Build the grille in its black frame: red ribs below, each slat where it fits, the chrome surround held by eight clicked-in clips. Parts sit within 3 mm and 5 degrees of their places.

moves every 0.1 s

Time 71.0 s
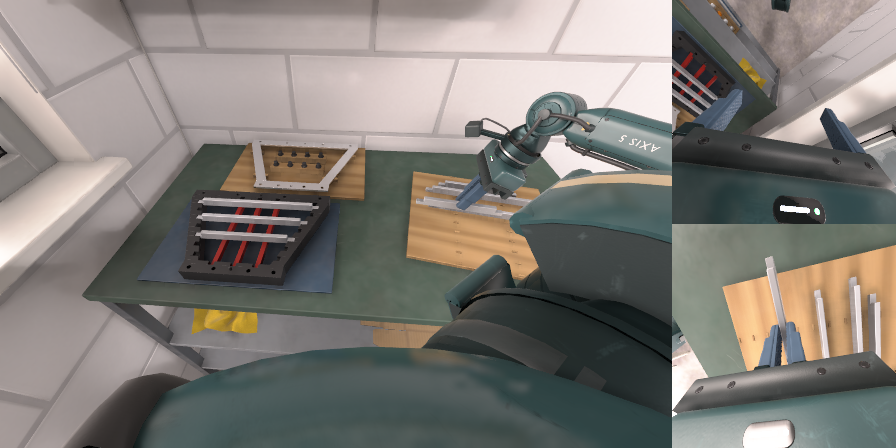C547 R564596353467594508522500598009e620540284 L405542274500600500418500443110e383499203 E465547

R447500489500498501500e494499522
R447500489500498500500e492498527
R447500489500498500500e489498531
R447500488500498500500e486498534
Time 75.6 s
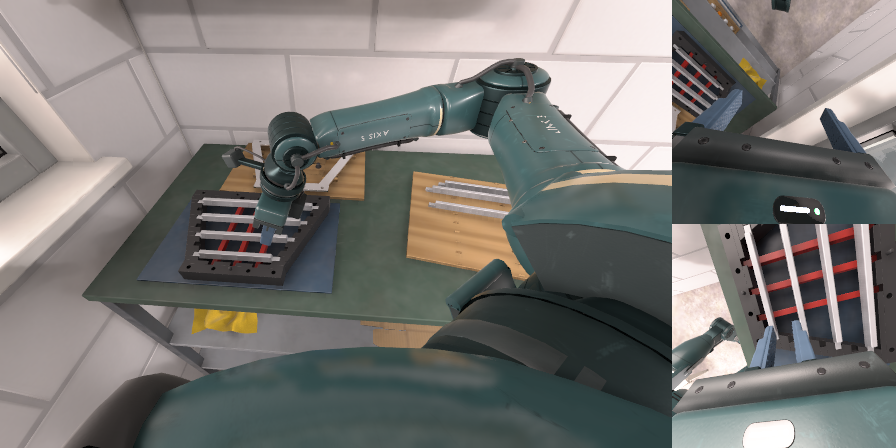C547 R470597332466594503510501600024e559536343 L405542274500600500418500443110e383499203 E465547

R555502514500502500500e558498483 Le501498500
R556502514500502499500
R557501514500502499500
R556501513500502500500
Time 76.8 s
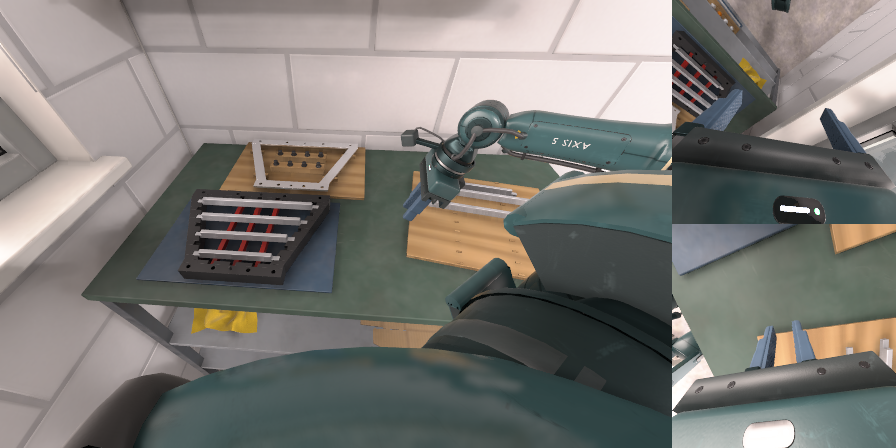C547 R538598349466594506518500598024e615538299 L405541274500600500418500443110e383499203 E465547

R555501513500502500500e512502469
R555502513500502500500e508502475
R556501513500502500500e506502479
R556501513500502500500e504502484
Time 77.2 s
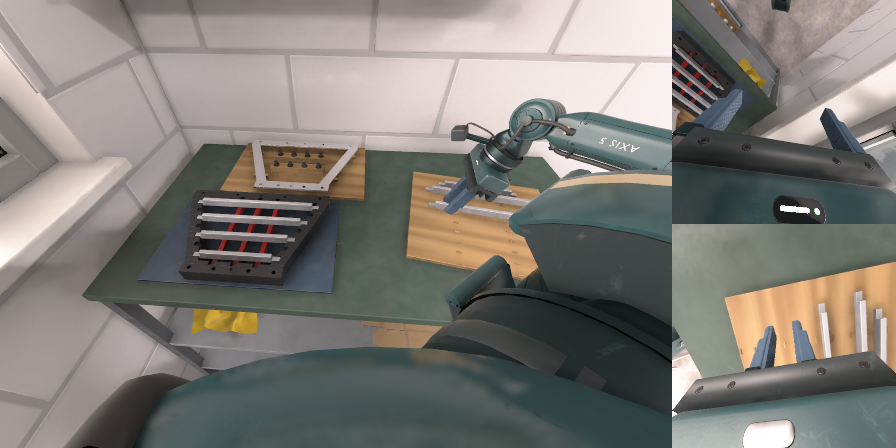C547 R565599355466594507521500598024e619539287 L405542274500600500418500443110e383499203 E465547

R555501513500502499500e503501488
R552501513500502499500e502501492
R543501511500502500500e501501496
R532501508e500502499
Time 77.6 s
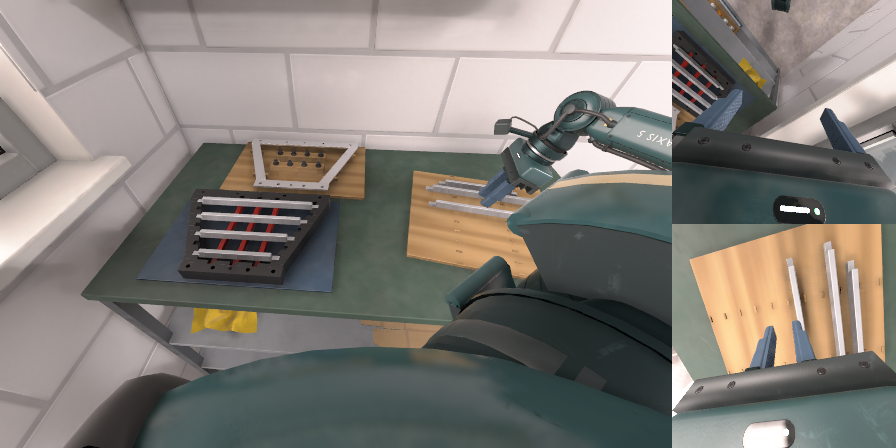C547 R583598360466594508524500597024e620539283 L405541274500600500418500443110e383499203 E465547

R517500505
R506500501
hold
hold
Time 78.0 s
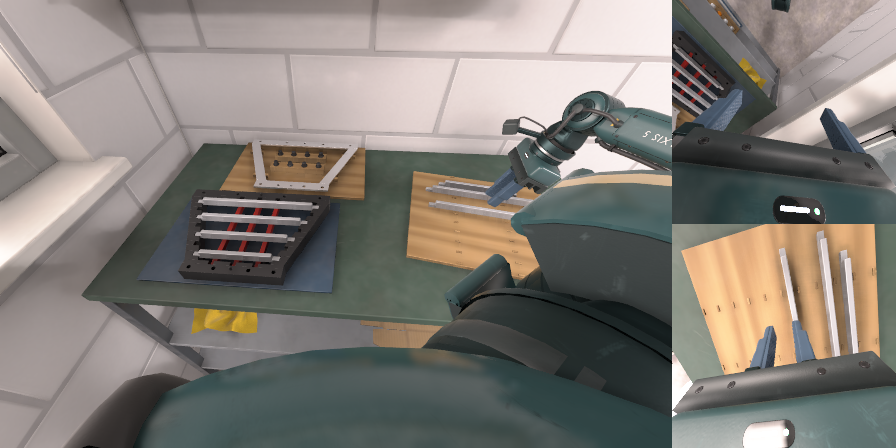C547 R588599361466594508524500597024e620540283 L405542274500600500418500443110e383499203 E465547

R501513508500501499493
R503526515
R503530512
R501526505
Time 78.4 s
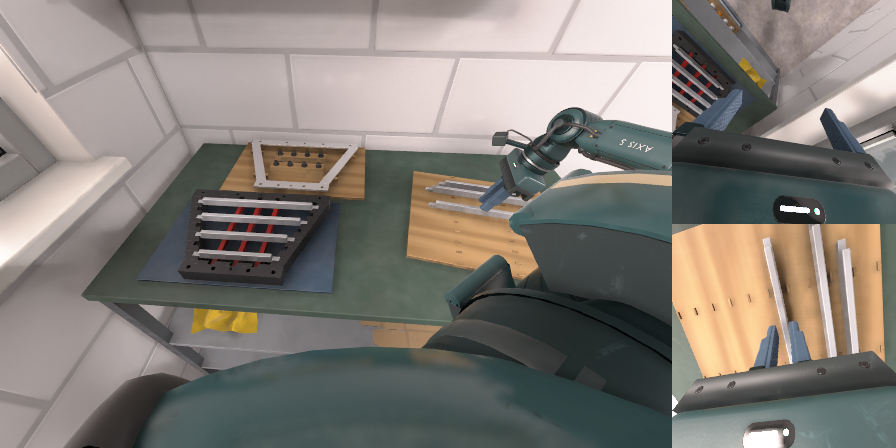C547 R589609365467594508525500597017e619540288 L405541274500600500418500443110e383499202 E465547

R500515500
hold
hold
R500500500
R500500500500500500483
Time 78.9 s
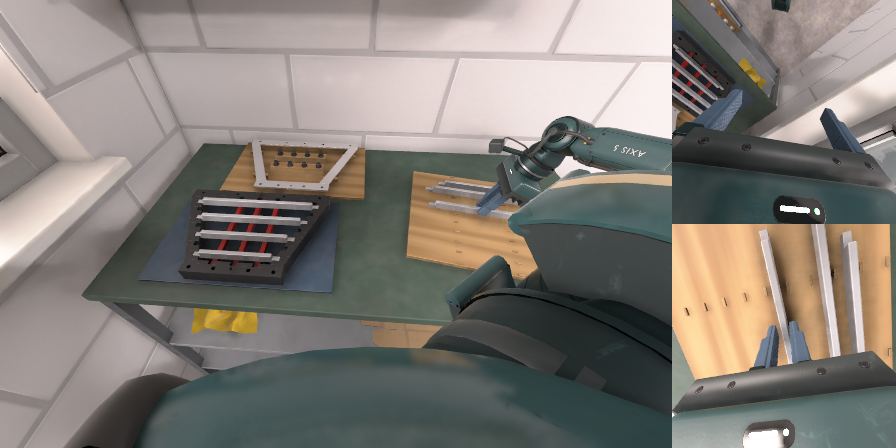C547 R589611365467594509525500597017e618540289 L405541274500600500418500443110e383499203 E465547

hold
hold
hold
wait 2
R500483500
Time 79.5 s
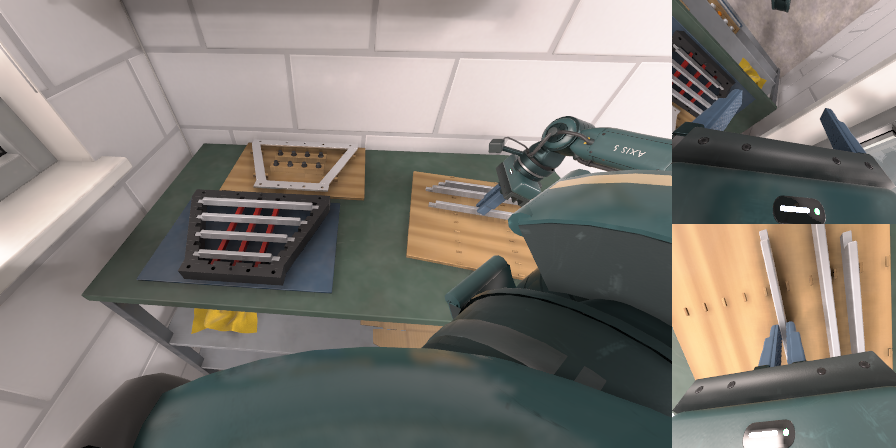C547 R589611365467594509525500597009e618540289 L405541274500600500418500443110e383499203 E465547

R496466500e502501492
R482462497500499500500
R465469495
R452483494499498500500
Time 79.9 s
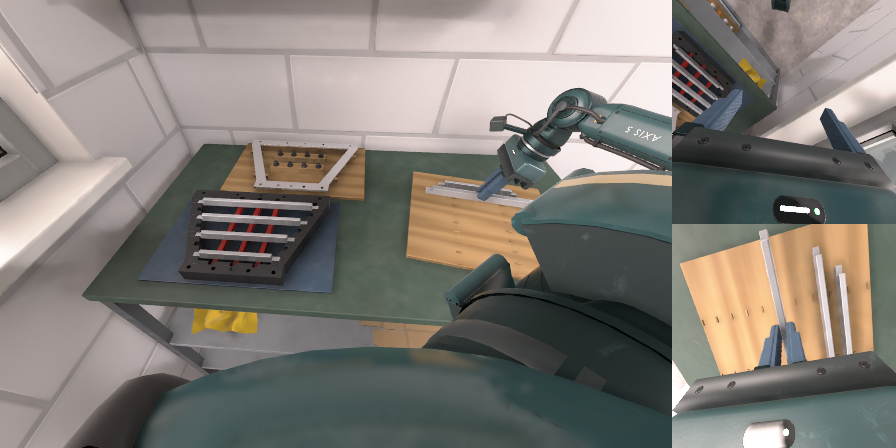C547 R581598364467594509524499597009e619540287 L405542274500600500418500443110e383499203 E465547

R445494494500498500500
R443500493500498500500e494501517
R442500492500498501500
R442499493500497501500
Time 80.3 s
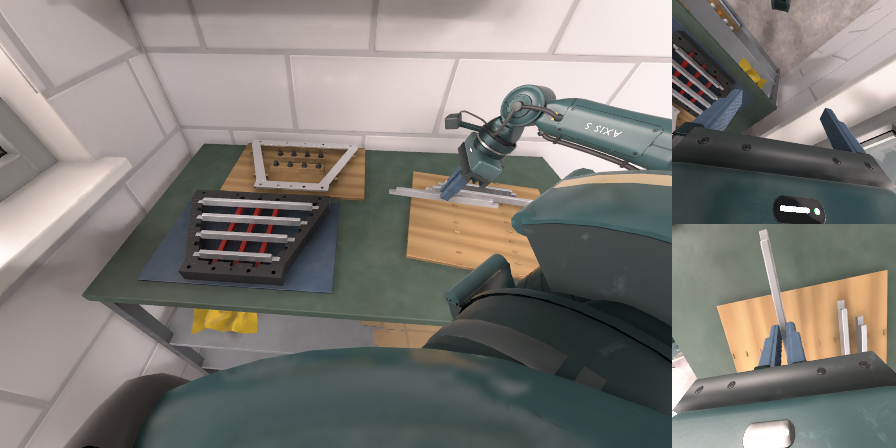C547 R557596361467594507521500598009e617539295 L405542274500600500418500443110e383499203 E465547

R443500493
R443500493500498500500
R443500492500498500500
R443499492500498500500
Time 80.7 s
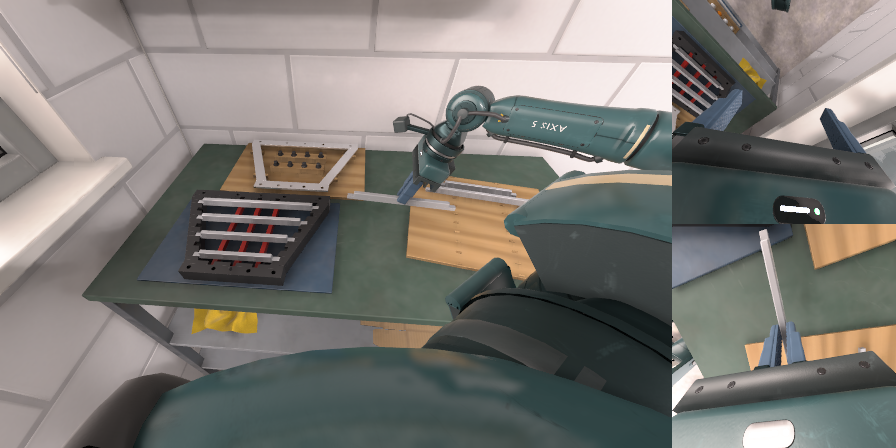C547 R533596358467594506518500598009e610538308 L405542274500600500418500443110e383499203 E465547

R443499492500498501500
R443499493500498501500
R443500493500498500500
R443500493500498500500e460496536 Le500500499
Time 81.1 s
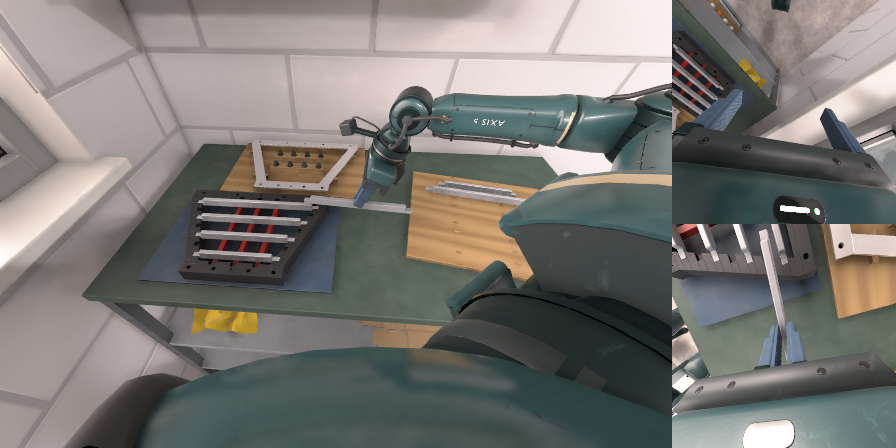C547 R509596354467594505515500599009e596537324 L405542274500600500418500443110e383499203 E465547

R442500492500498500500e455494534
R443499492500498501500
R443499492500497501500
R443499492
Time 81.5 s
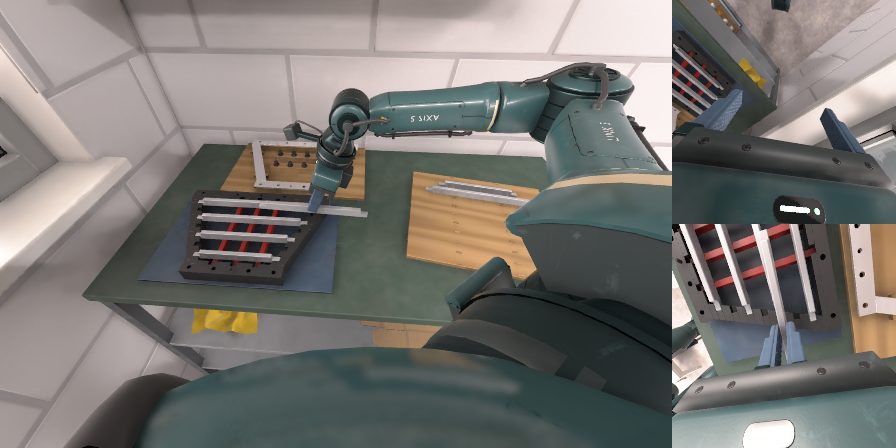C547 R484597351467594503511501599009e576536337 L405542274500600500418500443110e383499203 E465547

R443499492500498500500
R444500492500498500500e447496514
R445502492500498500500
R454510494
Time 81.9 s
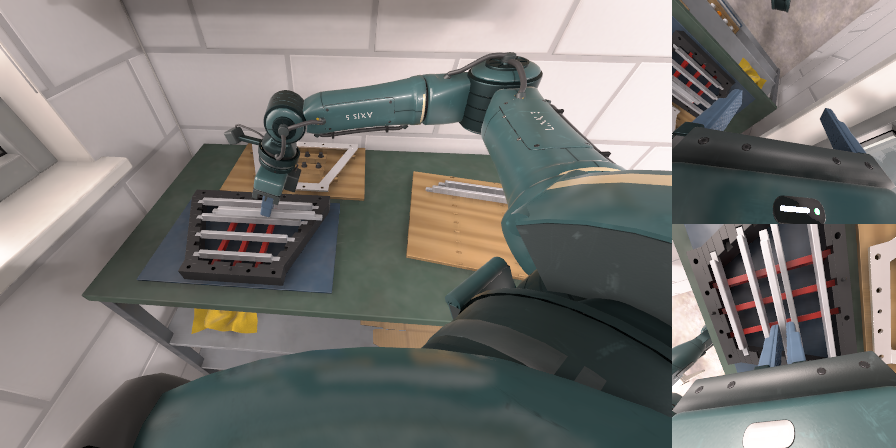C547 R460597347467594502508501600009e553535344 L405542274500600500418500443110e383499203 E465547

R465518495500499501500
R482514498
R495505500
hold
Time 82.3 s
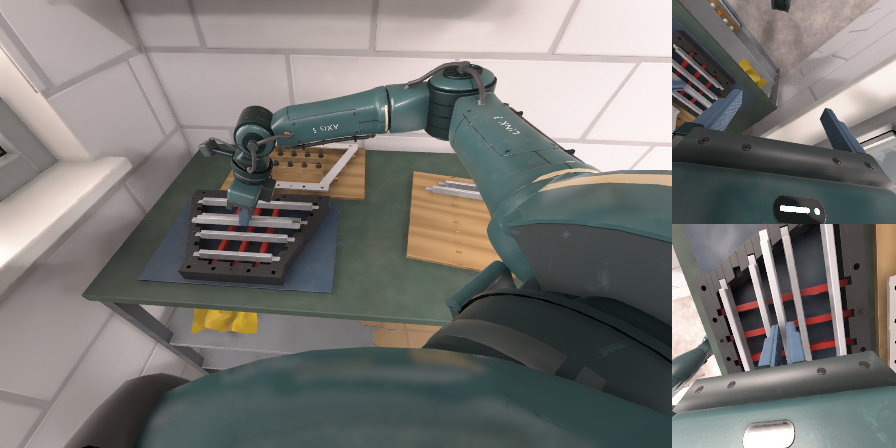C547 R451602346467594501508501600009e543538344 L405542274500600500418500443110e383499203 E465547

hold
hold
hold
R500505500
R499510501
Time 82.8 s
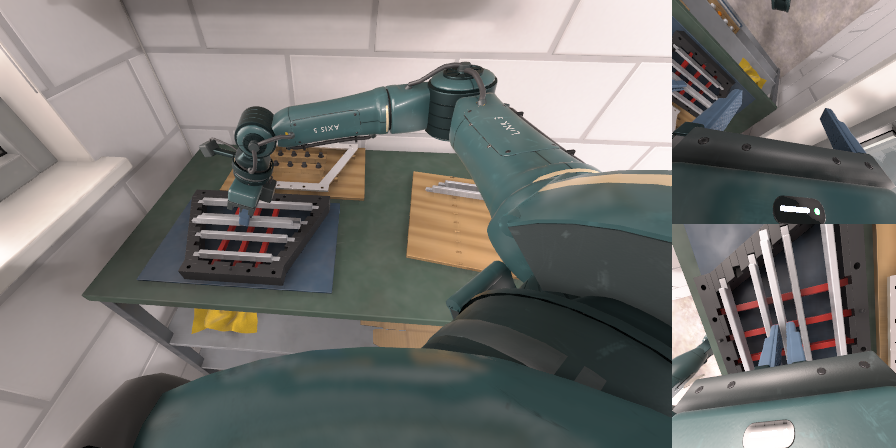C547 R451602346466594501508501600009e543538344 L405542274500600500418500443110e383499203 E465547

R499513501
R500512500
R501508500
R502505500
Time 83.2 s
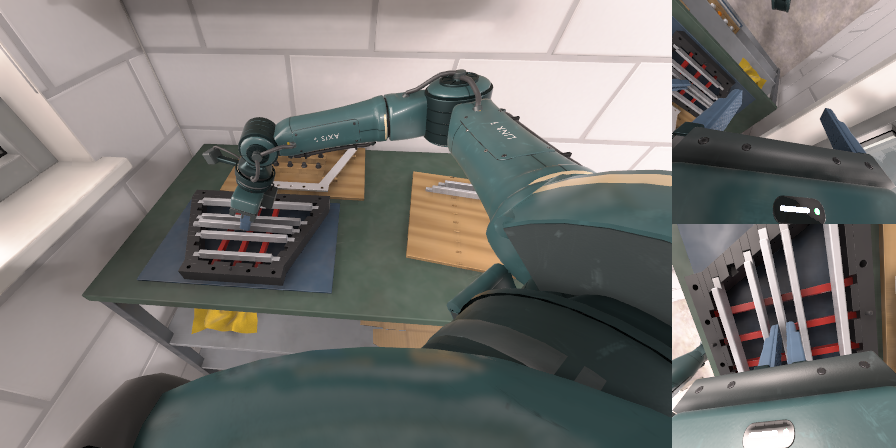C547 R450606346465594502508501600009e543540344 L405542274500600500418500443110e383499203 E465547

hold
hold
R502498500
R503492500
R502491500
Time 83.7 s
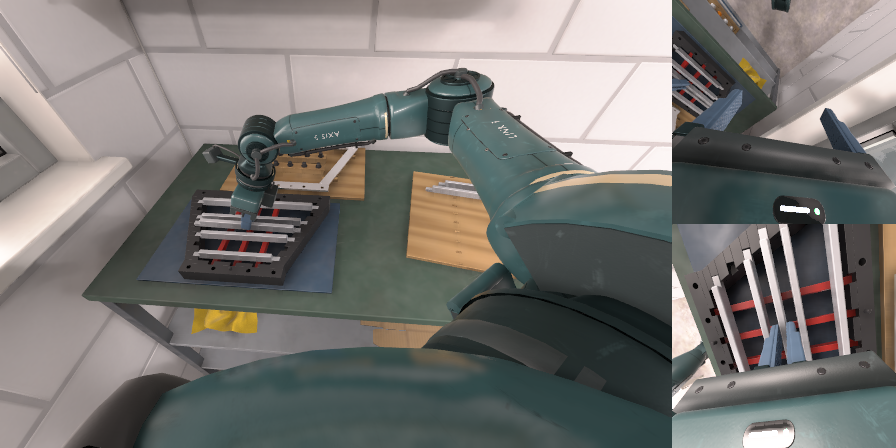C547 R451605346466594501508501600009e543539344 L405542274500600500418500443110e383499203 E465547

hold
hold
hold
R500503500
R500507500
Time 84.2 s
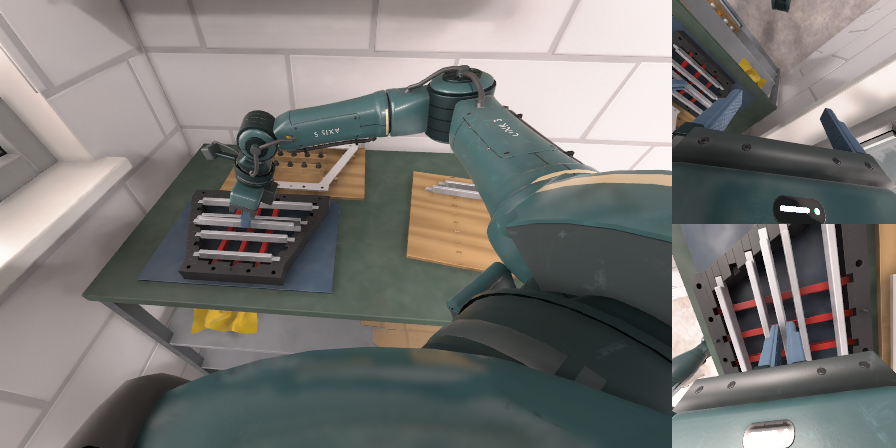C547 R451604346466594501508501600009e544539344 L405542274500600500418500443110e383499203 E465547

R500509500
R500508500
R500505500
hold
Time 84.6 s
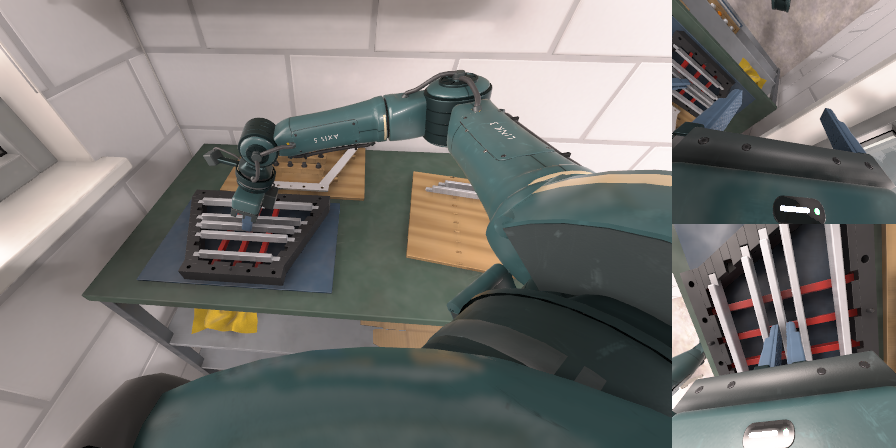C547 R451607346467594501508501600009e543540344 L405542274500600500418500443110e383499203 E465547

hold
R500502500500500501510
R500502500500500501507
hold
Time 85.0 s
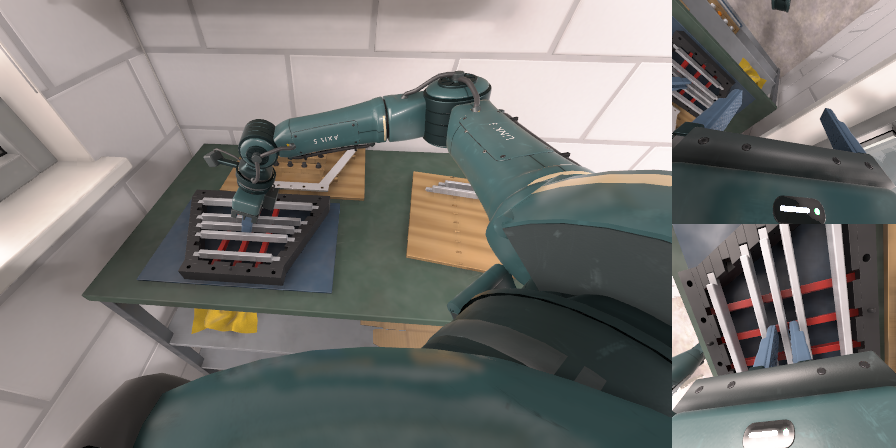C547 R451607346467594501508501600016e543540344 L405542274500600500418500443110e383499203 E465547

hold
hold
hold
R504483501
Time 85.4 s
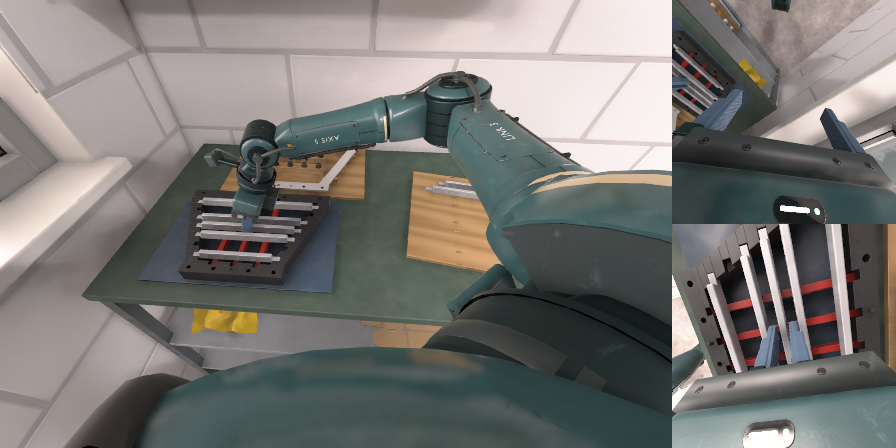C547 R452607346467594501508501600016e543541344 L405542274500600500418500443110e383499203 E465547

R511468502500500500508
R528471506500501500500
R545487509
R555497512500502500500e553496491
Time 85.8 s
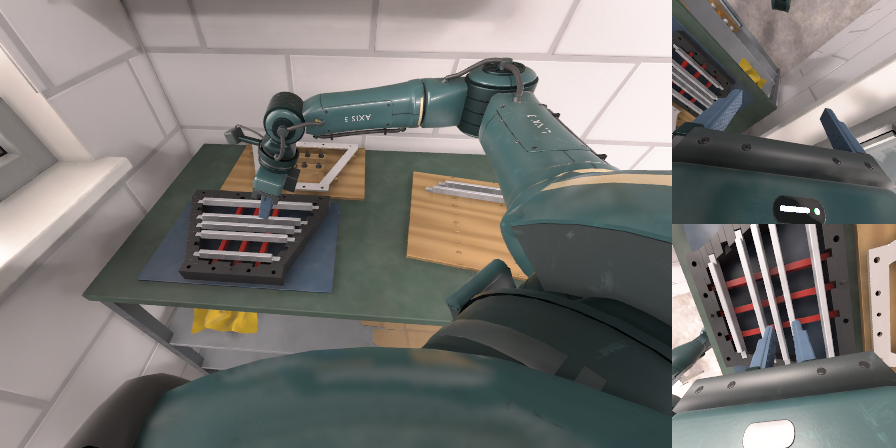C547 R465597349466594502509501600024e555536343 L405542274500600500418500443110e383499202 E465547

R557500513500502500500e554496487
R556501512500502500500
R556501512500502499500
R556502512500502499500
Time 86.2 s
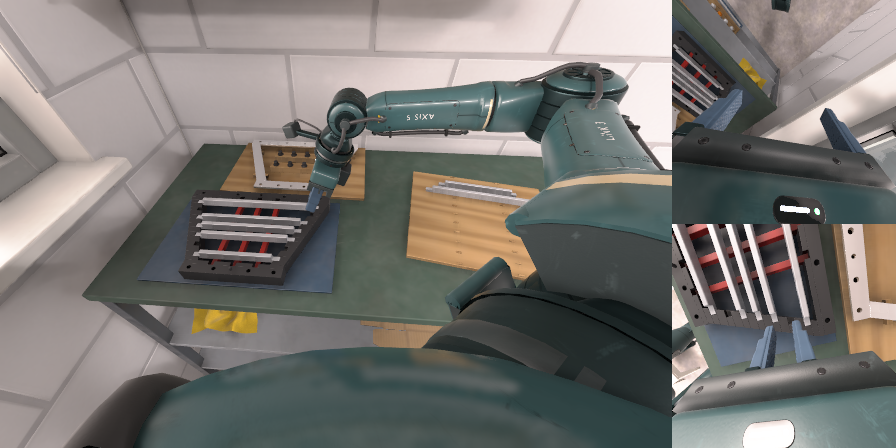C547 R489597355466594504512500599024e578536337 L405542274500600500418500443110e383499203 E465547

R555502512
R556502512500502500500
R556501512
R556501512500502499500
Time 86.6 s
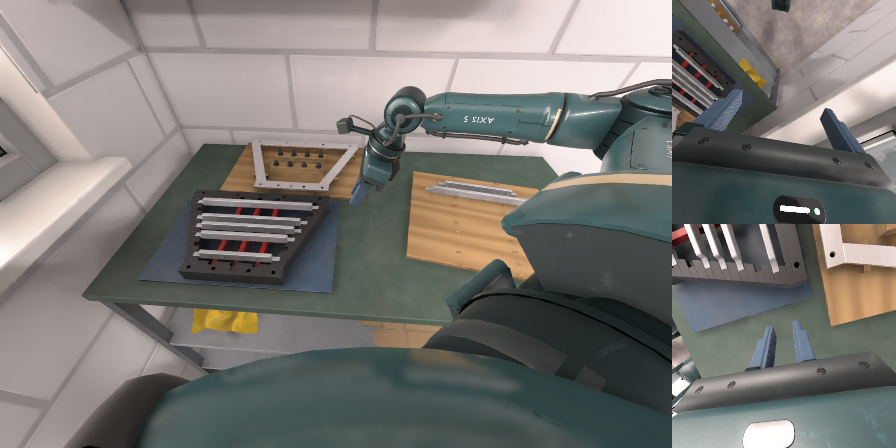C547 R513598360466594505514500599024e596537324 L405542274500600500418500443110e383499203 E465547

R556501512500502499500
R556502512500503500500
R556501512
R556501511500502500500
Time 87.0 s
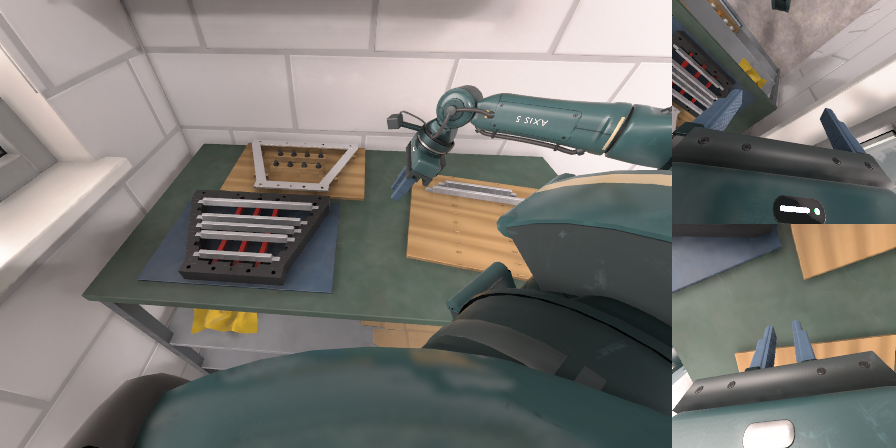C547 R537598365466594506518500598024e608537311 L405542274500600500418500443110e383499203 E465547

R556501511e515502475
R556502512500502499500e512504478
R556501512500502500500e509503481
R556501512500502500500e507501484
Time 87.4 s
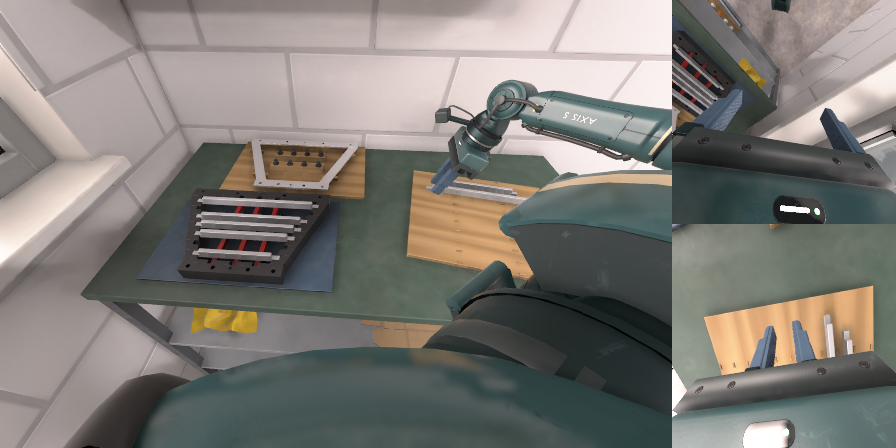C547 R558598370466594507520500598024e614537301 L405541274500600500418500443110e383498203 E465547

R555501511500502500500e505501488
R555501511500503500500e503503493
R553501511
R544501509500502499500
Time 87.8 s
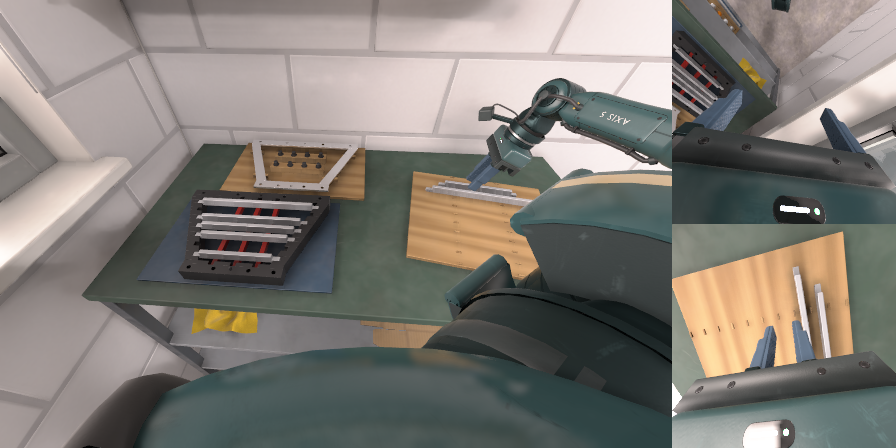C547 R581599375466594508523500597024e615539297 L405542274500600500418500443110e383499203 E465547

R532501507
R517501504
hold
hold
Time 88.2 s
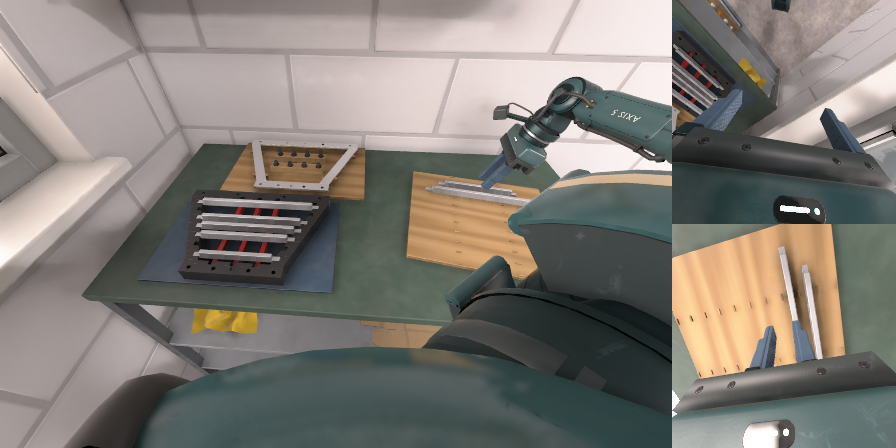C547 R590599377467594508524500597024e615539298 L405542274500600500418500443110e383499203 E465547

hold
R502513508500500500493
R503525515
R502530512
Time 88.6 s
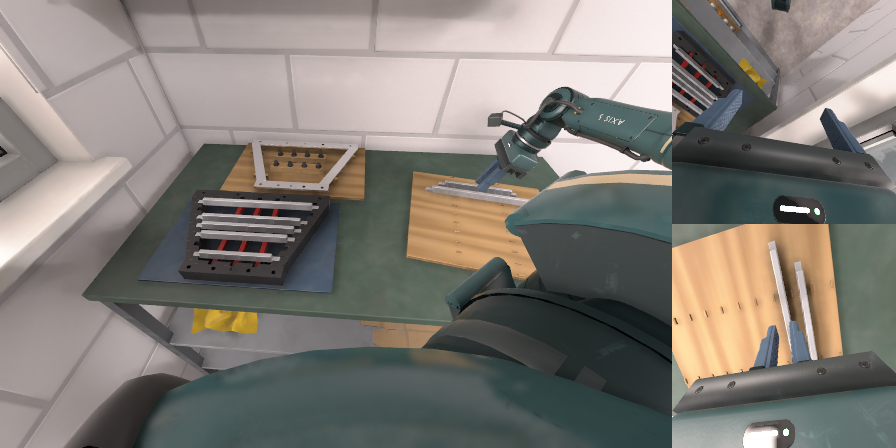C547 R591606380467594508524500597017e613539302 L405542274500600500418500443110e383499202 E465547

R501526505
R501516501
hold
hold
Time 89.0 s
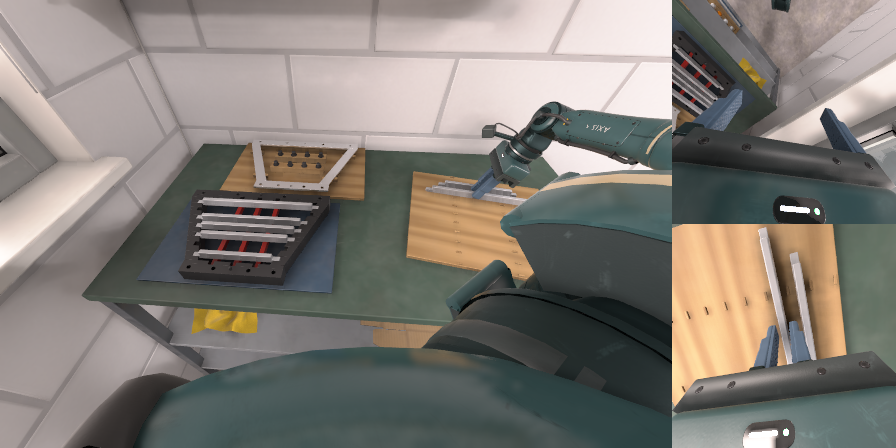C547 R591612381467594508524500597017e612539305 L405542274500600500418500443110e383499203 E465547

hold
R500500500500500500483
hold
hold
hold
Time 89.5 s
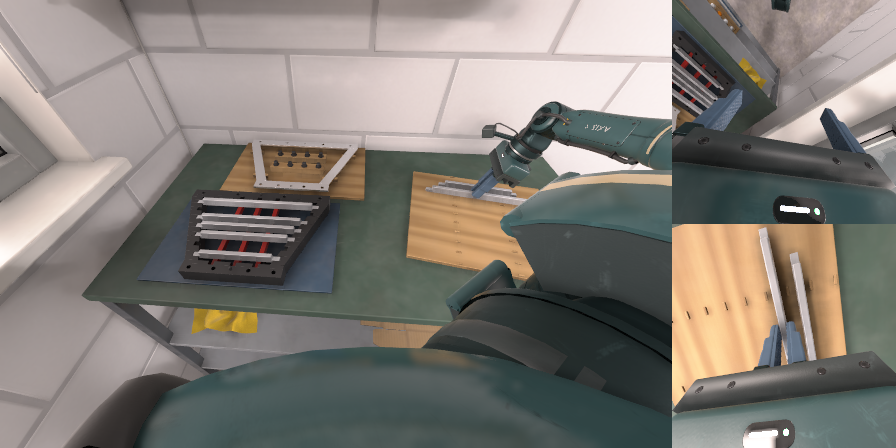C547 R591612381467594508524500597009e612539305 L405542274500600500418500443110e383499203 E465547

hold
hold
R499483499
R496467499
R483462497
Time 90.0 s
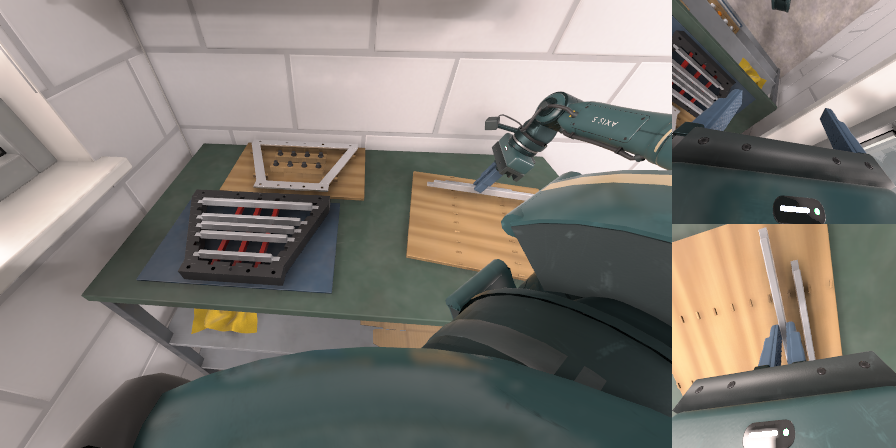C547 R591605381467594509524500597009e613538303 L405542274500600500418500443110e383499202 E465547

R467469495500499500500
R455482494e499501500
R448494493500498500500e497503505
R445499493
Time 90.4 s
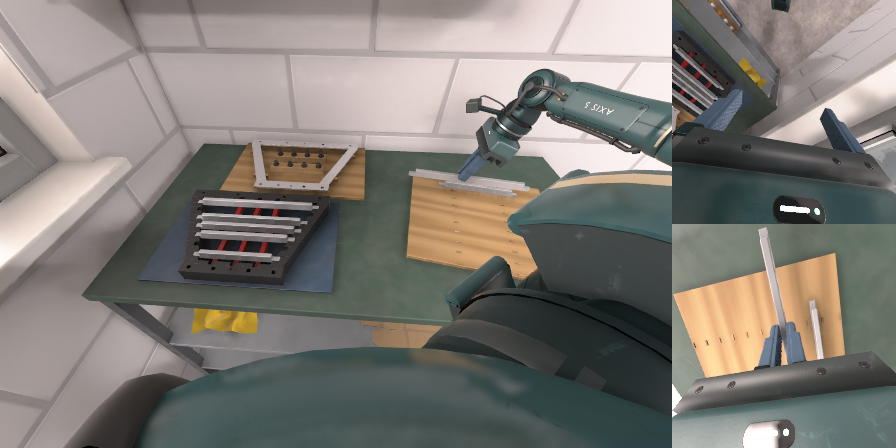C547 R576596379467594508523499597009e613538302 L405542274500600500418500443110e383499203 E465547

R445500493499498501500
R445500493499498501500
R445500492500498500500
R445500492500498500500
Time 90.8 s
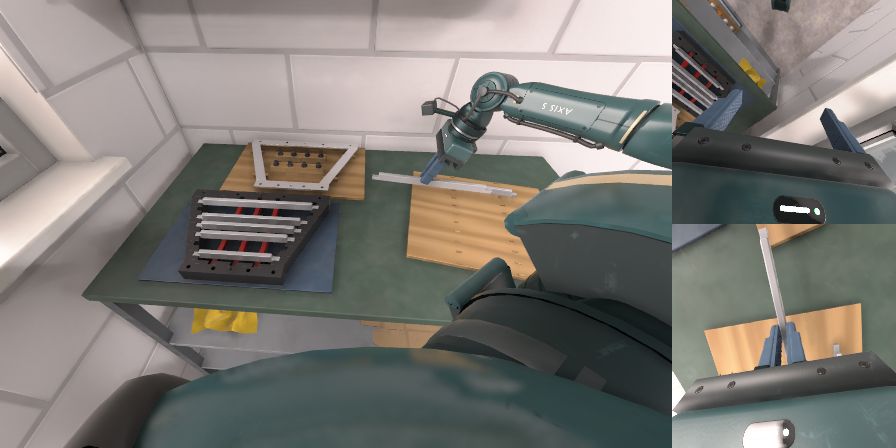C547 R550596375467594507520500598009e609538309 L405541274500600500418500443110e383499203 E465547

R445499492500498500500
R445499492500498500500
R445500493500498500500
R445500493500498501500e475497527
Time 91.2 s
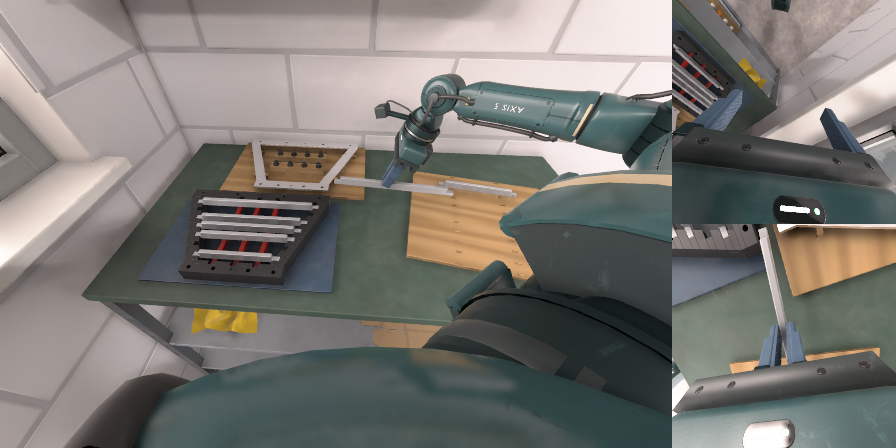C547 R526596371467594505517500599009e601537320 L405541274500600500418500443110e383499203 E465547

R445500492500498501500e471495527 Le498502501
R445499492500498500500
R445499492500498500500
R445499492500498500500
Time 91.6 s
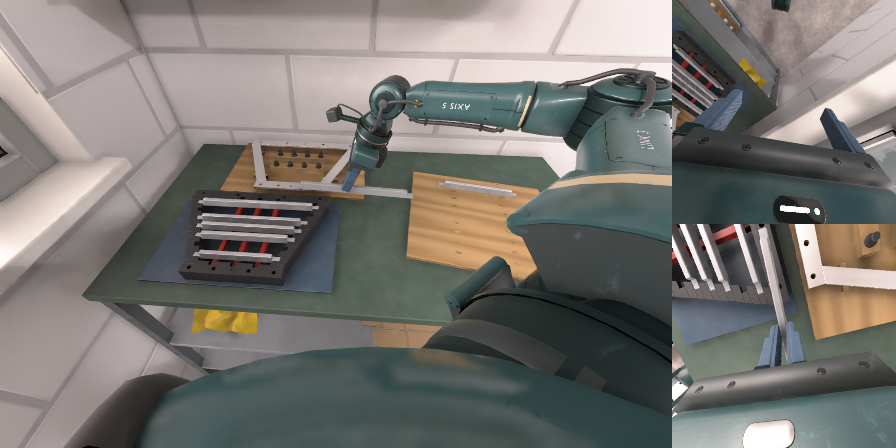C547 R503597368467594504514501599009e587536331 L405542274500600500418500443110e383500203 E465547

R446500492500498501500
R445499493500498501500
R445500492500498500500e454496518
R445500492500498500500e453495515
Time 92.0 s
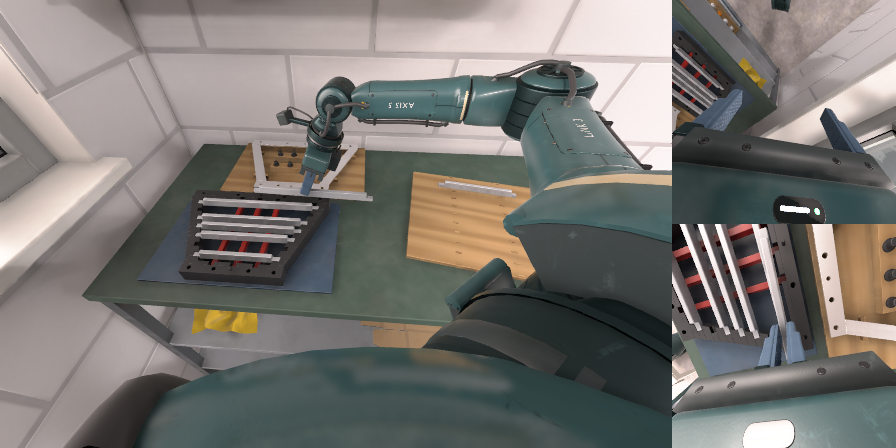C547 R479597364467594502511501599009e568536340 L405542274500600500418500443110e383500203 E465547

R446499492501498500500
R446499492500498500500
R447502492
R456511493500499501500
